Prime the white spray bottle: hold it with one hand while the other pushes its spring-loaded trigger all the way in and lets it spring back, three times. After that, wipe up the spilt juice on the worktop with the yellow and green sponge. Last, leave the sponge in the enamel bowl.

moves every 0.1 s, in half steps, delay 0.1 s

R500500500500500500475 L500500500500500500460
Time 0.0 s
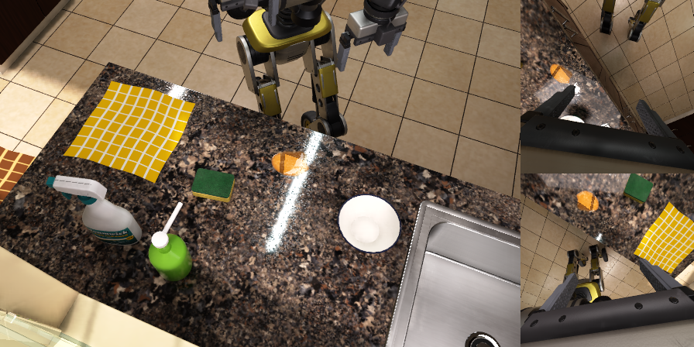C562 R497664418501600500408501461110e445633462 L563681414500600500592500539110e607639469

R494502493496502501500e493506495 L497500496501496504460
R486506480488506502500e483516489 L494498491502492508460
R477514466480512504500e480520490 L489498484503486514460
R469518455475516505500 L483498477504480520460
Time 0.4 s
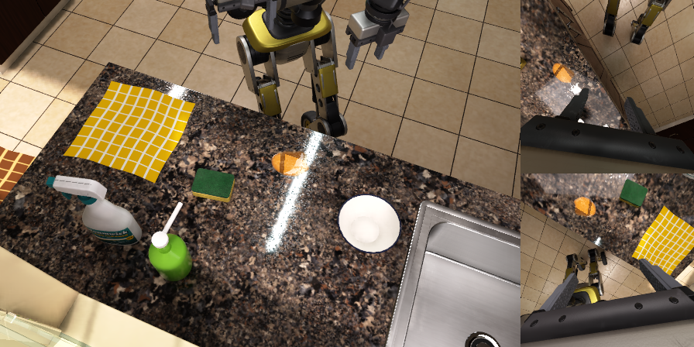C562 R495665415500600494407497464107e443635461 L562681412496600501590503543049e607640468

R463516450471518506500 L483498475504478522466
R461516447469518508500 L483496475504478522500
R459518447469518508500 L485496478504482520500
R459518447469518506500 L489498484503486514500
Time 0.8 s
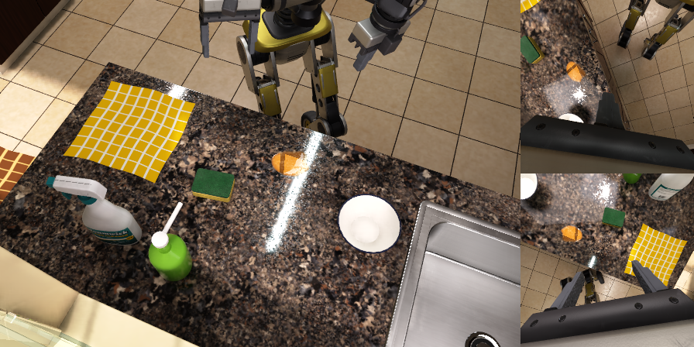C562 R487669404492596474403486478085e439638462 L558680407480598502581515557000e607643465

R461516447469518506500 L494500491502492508500
R461516449467518509500
R461516449467520509500 L500498500
R459516449469520506500
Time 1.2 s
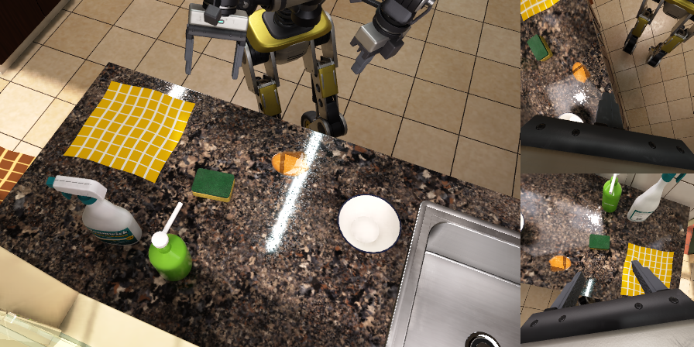C562 R478672393482587454403478496085e435642463 L557680405475597502577518561000e607645464

R459514449469518506500
R459514449469518508500
R459514451469518508500
R459514451469518506500
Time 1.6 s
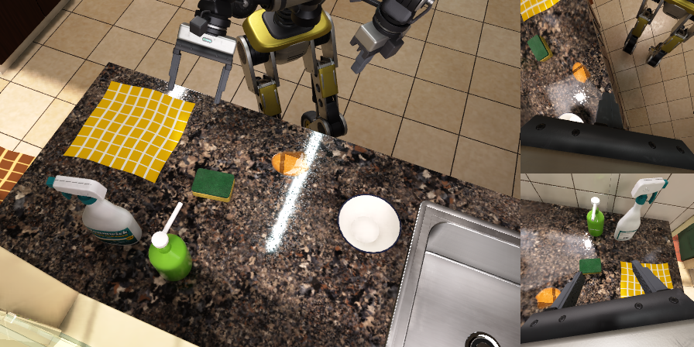C562 R469676382470573439405474516085e432645463 L557680406475597502577518561000e607645464

R459512451469518506500
R459512451469518506500
R459514451467518509500
R460514453467518509500
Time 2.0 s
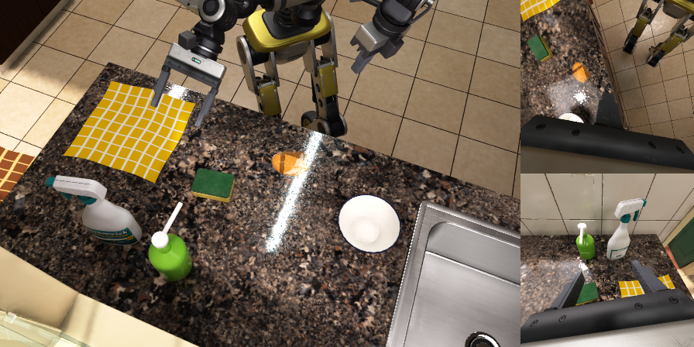C562 R461679371458556428409476534085e431647461 L557680406475597502577518561000e607645464

R460512453469518506500
R460512453469518506500
R458512453469520508500e517498464
R460512455469518508500e520498459
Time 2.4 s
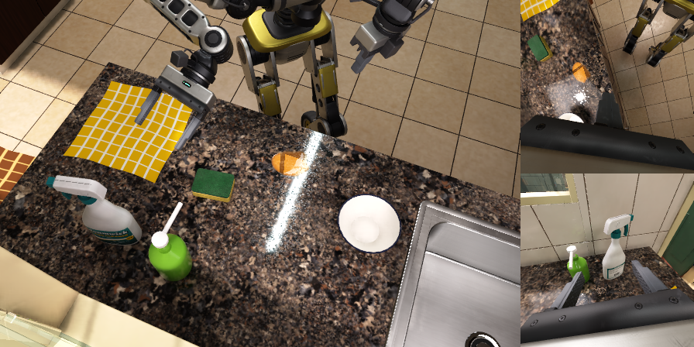C562 R452682361445536425417481552085e433649455 L557680406475597502577518561000e607645464

R462510455467518507500
R460512455467518507500
R461514457469518506500
R463512460471516506500
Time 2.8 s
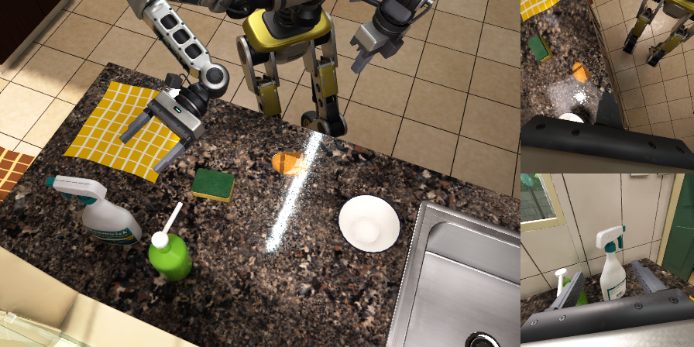C562 R443684351433515427426491567085e437650445 L557680406475597502577518561000e607645464

R471508467477514507500
R479506478483510506500
R489504488490504502500
R495502495496502501500
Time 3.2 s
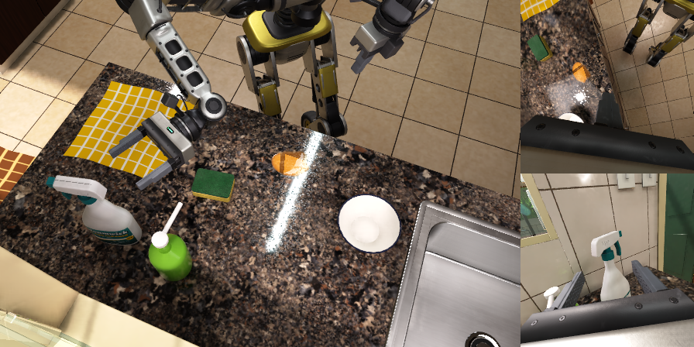C562 R437686345426501433433499574085e441654435 L557680406475597502577518561000e607645464

hold
hold
R500500500
hold
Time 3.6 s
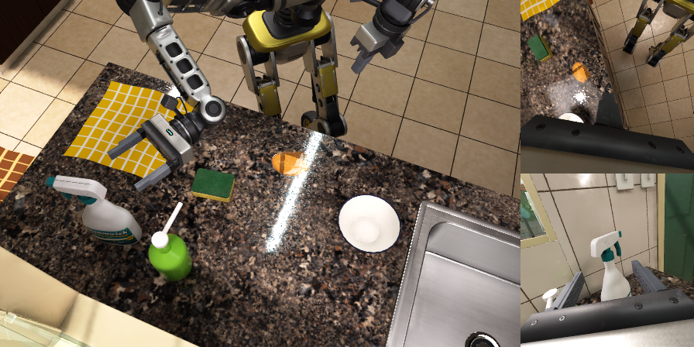C562 R436686345425500433433500575085e441654434 L557680406475597502577518561000e607645464

hold
R493500493
R480500482
R465502470
